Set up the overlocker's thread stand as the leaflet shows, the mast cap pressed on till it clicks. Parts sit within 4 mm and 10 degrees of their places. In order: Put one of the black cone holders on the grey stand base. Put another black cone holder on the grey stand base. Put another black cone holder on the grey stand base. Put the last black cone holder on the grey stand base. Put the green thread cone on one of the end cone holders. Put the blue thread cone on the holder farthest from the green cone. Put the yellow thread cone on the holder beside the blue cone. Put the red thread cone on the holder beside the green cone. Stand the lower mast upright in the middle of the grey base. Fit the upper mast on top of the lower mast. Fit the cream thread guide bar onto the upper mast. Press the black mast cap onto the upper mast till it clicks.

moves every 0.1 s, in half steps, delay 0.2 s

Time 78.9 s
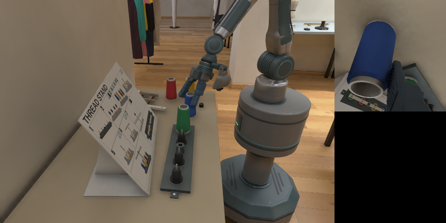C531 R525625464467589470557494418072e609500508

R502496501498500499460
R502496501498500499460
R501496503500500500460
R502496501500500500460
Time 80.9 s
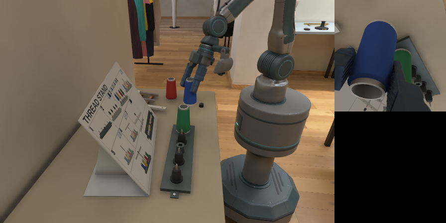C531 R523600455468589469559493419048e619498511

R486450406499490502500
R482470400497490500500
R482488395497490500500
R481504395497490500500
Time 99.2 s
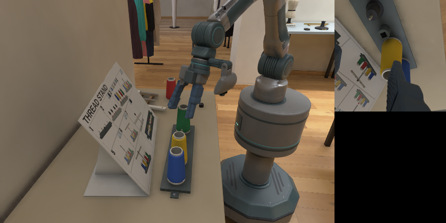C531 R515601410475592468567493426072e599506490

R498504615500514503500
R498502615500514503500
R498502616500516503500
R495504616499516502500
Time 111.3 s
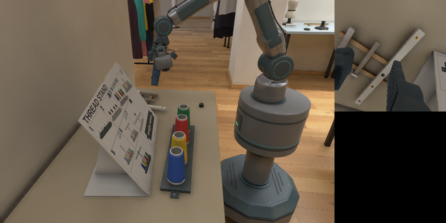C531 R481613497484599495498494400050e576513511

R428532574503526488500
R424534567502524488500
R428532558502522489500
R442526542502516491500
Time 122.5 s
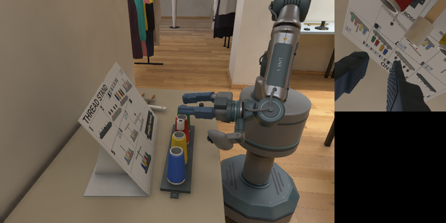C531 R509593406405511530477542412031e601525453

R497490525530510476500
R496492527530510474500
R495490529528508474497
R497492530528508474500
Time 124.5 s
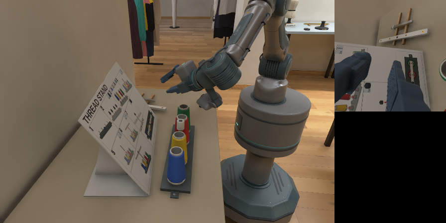C531 R500591438448553567555581479028e588522464

R490508540506494463500
R489510540505492462500
R487510541504490463500
R488512540501488462500
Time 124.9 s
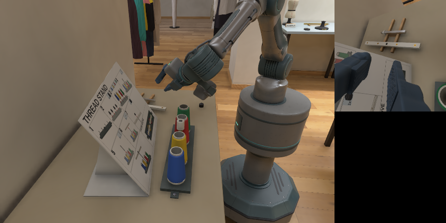C531 R498594446460561568576564487028e584522468

R488512541500488463500
R488512542500486463500
R487514541497486463500
R486514543494484464500
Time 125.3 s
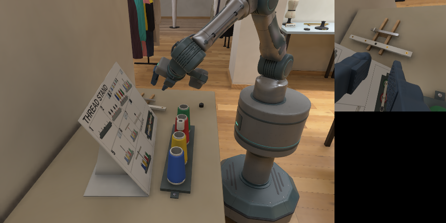C531 R495597454472570566591541495028e579522472

R487514542494484466500
R487516544493482466500
R486518542490480468500
R485516543487478470500
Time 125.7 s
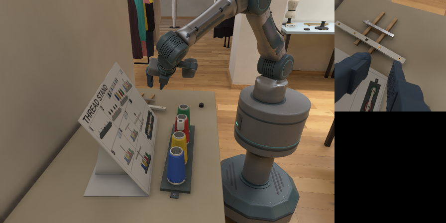C531 R491600462484577561598517505028e575523477

R485516542487478470500
R485518543487476470500
R484520543484476472500
R485520543483474475500
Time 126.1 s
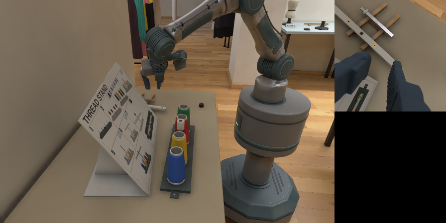C531 R488604471493585553598495520028e571523483

R485520544481474478500
R485522544482472479500
R482520543481472481500
R481522543480470483500
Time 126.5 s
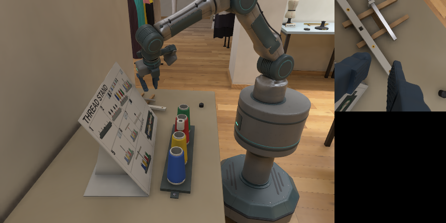C531 R484609479500591541590482539028e567523490

R483522543479468485500
R483522545480468487500
R481522544479468490500
R479522543478468493500
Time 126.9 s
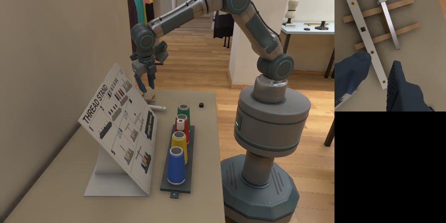C531 R480614488504596529576478561028e563524497

R481522543479466496500
R482522543480466497500
R480522542480466499500
R479522543480466502500
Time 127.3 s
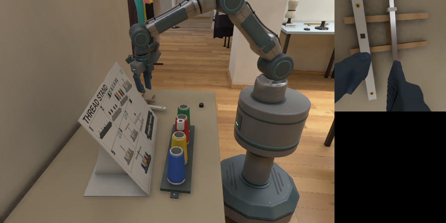C531 R475620497504599515559485580028e561525504

R480520540482468505500
R486516531486474504500
R491510521491482504500
R497504510
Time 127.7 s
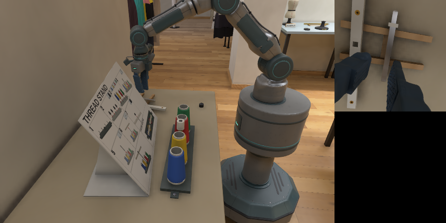C531 R470625506501600502537498593028e559527511

hold
R502498499500500500500
hold
hold
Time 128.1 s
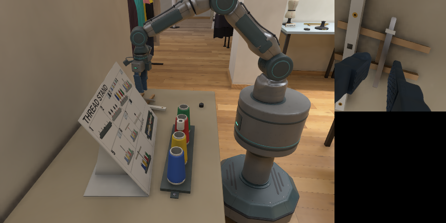C531 R469626507500600500533500594028e558527512

R499518498500498500500
R497538497
R496554495500498500500
R496552495
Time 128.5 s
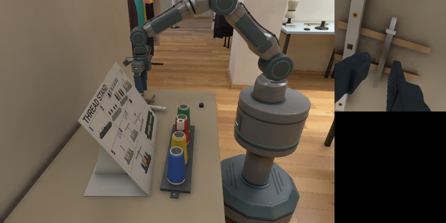C531 R469628506500600500532500595028e557529512

R499544496500498500500
R499532498
R502518499
hold
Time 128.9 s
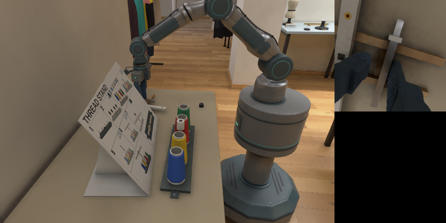C531 R468639505501600500531500595028e553533511

hold
R503496501500500500472
hold
hold
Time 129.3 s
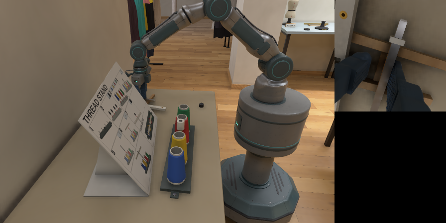C531 R468640505500600500531500595028e553533511

hold
hold
hold
hold
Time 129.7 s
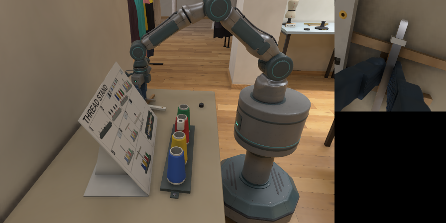C531 R468640505501600500531500595009e553533511

hold
R503476501501500502500
R502456499502500506500
R505438488507502515500
R511438475514502523500
R517438456519500532500
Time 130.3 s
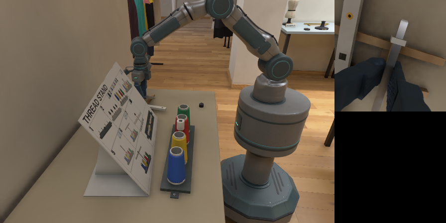C531 R468634505496600502532499595009e557528510

R523442442522498535500
R528446430520496536500
R531448422518494534500
R535452416516492535500
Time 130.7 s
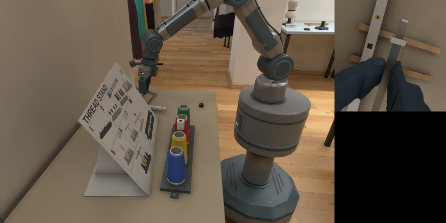C531 R472622493473595516532494595009e572516503

R536454411515492536500
R536454409514490536500
R535454409512490536500
R534454409511490537500
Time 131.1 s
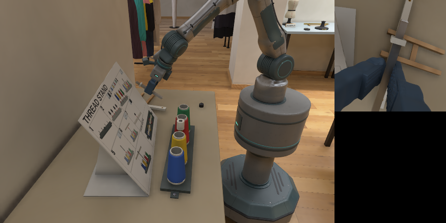C531 R480613475449583523528490595009e586510495

R536454410509490537500
R534452411508490538500
R535452408507490540500
R535452406505492540500
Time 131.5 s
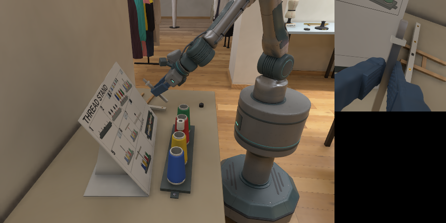C531 R487604456428565525524490597009e595508489

R536452407504490539500
R536452406503490539500
R536454408503490540500
R539456407500492540500
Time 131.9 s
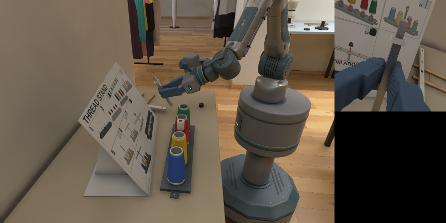C531 R494595436412542521520493598009e600509480

R539462410499492540500
R539468413500492538500
R538476421499492538500
R530484439498494530500
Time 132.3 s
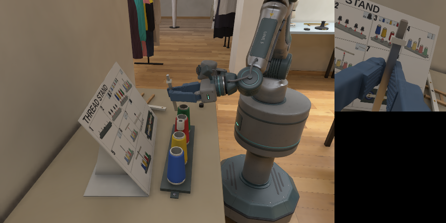C531 R502587417403516516516498599009e601514468

R520492459498496521500
R509494482
hold
R502496504500500502500
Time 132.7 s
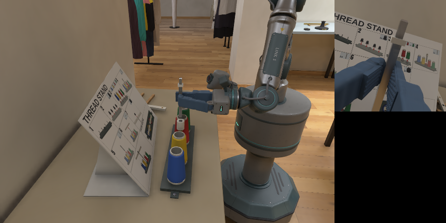C531 R507585408401500514514502599009e601519460

hold
R502498502
R502498500
R502506500500504498500
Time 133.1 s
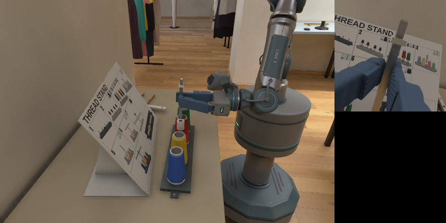C531 R507585408401499514514502599009e601519460

R504514499501508496500
R504518499
R502516500
R501520504
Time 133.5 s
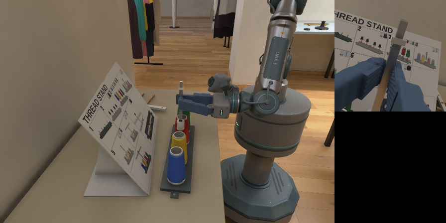C531 R507588407401501517517500599009e601521457

R501526504
R502526502
R502520502
R502510502
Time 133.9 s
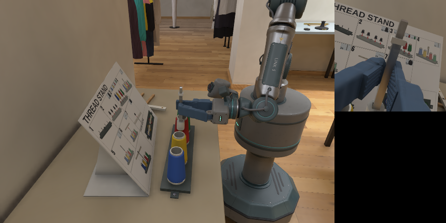C531 R507594407401501517517501599009e599524455

hold
hold
R502500502500498500500
R502500502500496500500
R502500502500494500500
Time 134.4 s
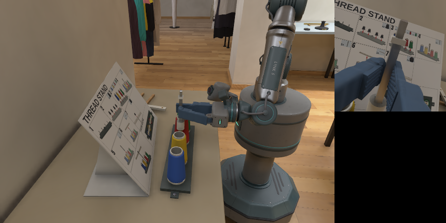C531 R507595407401501517517501599009e599524454

R500500500500492500500
R500500500500492498500
R502500502500492498500
R502500502500492500500
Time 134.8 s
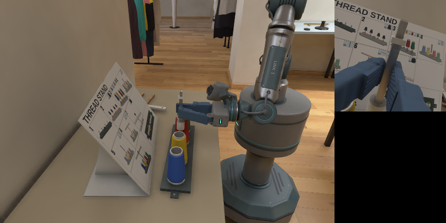C531 R507595407401501512512501599009e599523456

R502500500500492500500
R502502500500494500500
R502502502500494500500
hold
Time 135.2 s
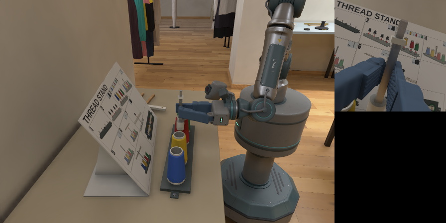C531 R507595407400501507507501600009e599522457

R500502502
hold
hold
R502502502500500500510
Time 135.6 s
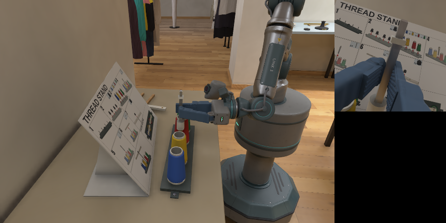C531 R506595407400501505505501600009e599522458

R502502502500500500503
hold
hold
R502496502500500500510
hold
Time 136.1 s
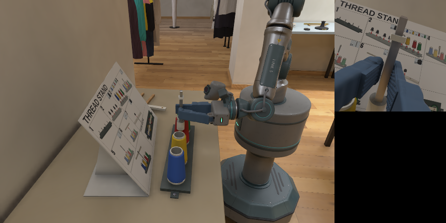C531 R506596407400501505505501600012e599522457

hold
R502496502
hold
hold
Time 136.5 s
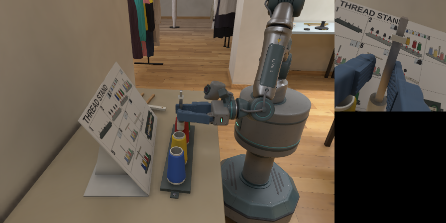C531 R506595407400501505505501600022e599522457

hold
R520494505
R540492506
R552490505500498496500
R550490507501498488500
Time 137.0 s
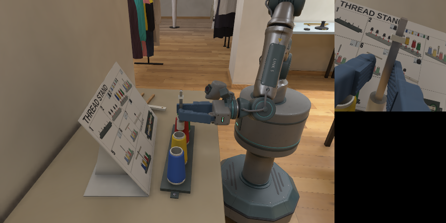C531 R511595407400501505505501600022e601521458

R537494518503498478500
R526500530504498468500
R512504547505500463500
R505506564505504461520
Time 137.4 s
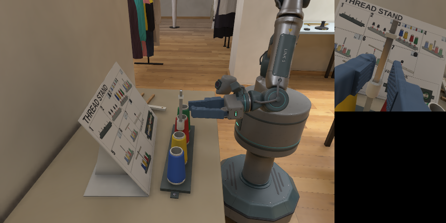C531 R518595410401515503503498600022e607514466

R497508577502506460500
R491510585501508462500
R490512590500512462500
R483512590502514463500
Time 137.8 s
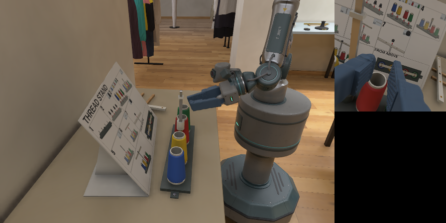C531 R517597425409541507505495600038e610506481

R476510589500514462500
R471512590499514463500
R467512587496514464500
R466514584497514463500
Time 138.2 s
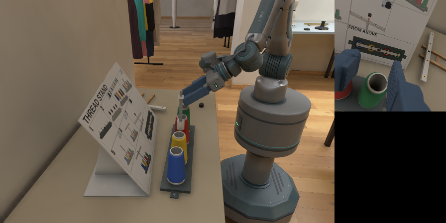C531 R512600443424563515513493599042e610502492

R460514579495516463500
R458516577495516464500
R454516575493514464500
R453516573492512464500
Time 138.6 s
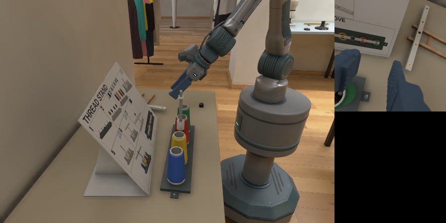C531 R503603459445581519521492597042e604503497

R449518571490512465500
R449522567489512465500
R445524562488510465500
R444526558487508466500
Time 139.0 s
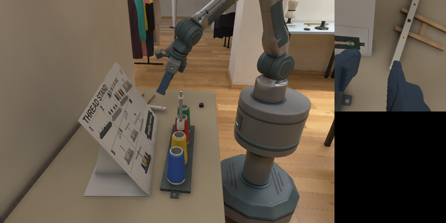C531 R492607474469594516527492596042e591507499

R442528552484508467500
R440530548484508467500
R437534542485506467500
R434536538484504467500
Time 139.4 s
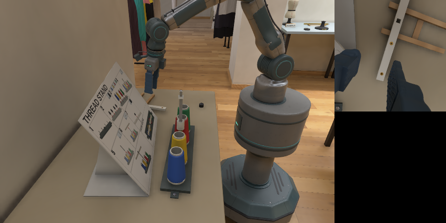C531 R479614485493600507531495595042e571518502

R432540531484502467500
R433538528484502469500
R445532518486500477500
R464522512491500484500
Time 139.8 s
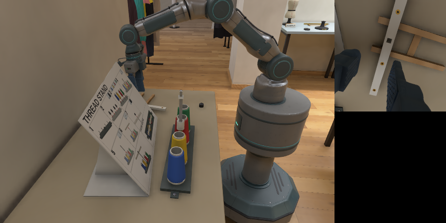C531 R465622491517598496532499595042e547541506

R485508505496500493500
hold
hold
R503498501
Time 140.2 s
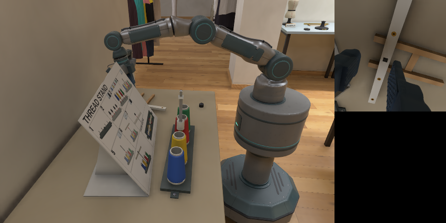C531 R460625493525596491532501595042e539555508

hold
R503500501
R507510502
R513524500
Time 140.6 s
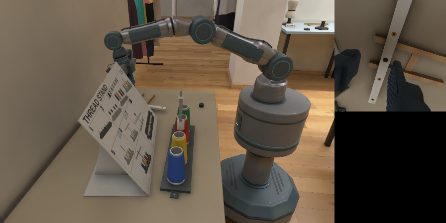C531 R460625493524597491532500595042e538555508

R517538501
R519544500
R516540499503500501500
R512532498
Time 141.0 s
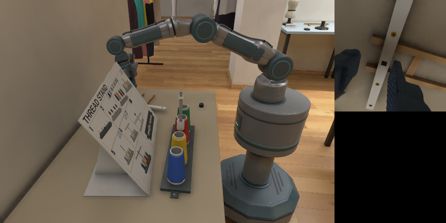C531 R462633493525597491532500595042e540553508

R509526497
R508520497
R506510498
hold
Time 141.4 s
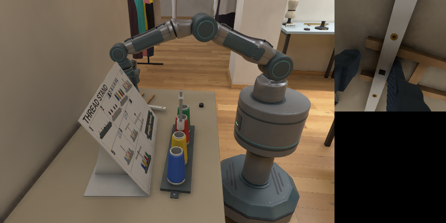C531 R464640492524597493532499595042e540552507

R503498503
R503498503500500500460
R503498501500500500460
R503496501498500501460
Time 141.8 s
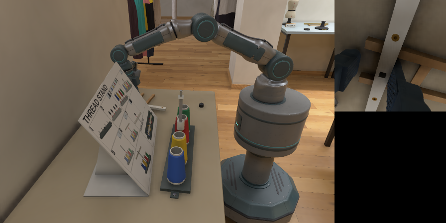C531 R464640492524597493532499595042e540552507

R503496501498500501462
hold
hold
hold
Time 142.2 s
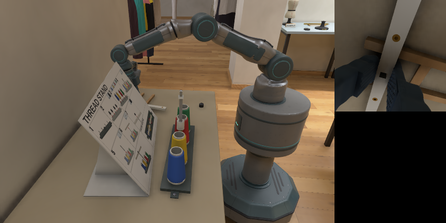C531 R464640492524597492532500595017e540552507

hold
R503478501
R504458499500502500500
R512438492500514500500
R521430482500526500500
R533424475500534500500
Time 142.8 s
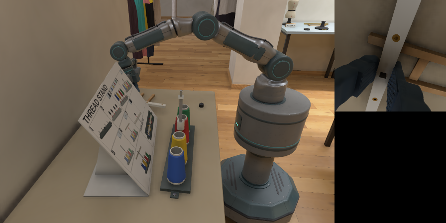C531 R465633491524597491535500594017e542549507

R539424465500536500500
R546426458500538500500
R549428449500538500500
R553430440499538498500
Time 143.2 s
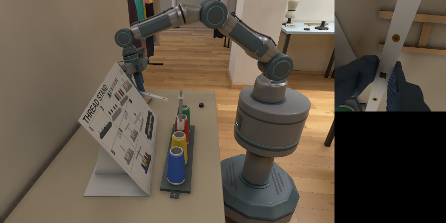C531 R472618484520597486558500582017e551535506

R554432433499536498500
R549436424500534500500
R544440418500534500500
R539444412500534500500
